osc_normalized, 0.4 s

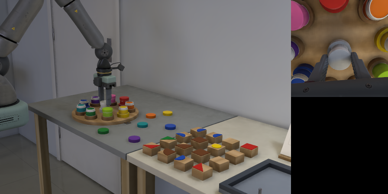R 450 -169 62, 0 0 -100, 0 -100 0, 43. Camera -478 -1511 522, 63 73 -26, 75 -66 0

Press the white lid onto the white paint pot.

[0.000, 0.000, 0.019, 0.000, 0.000, 0.000, -0.11]
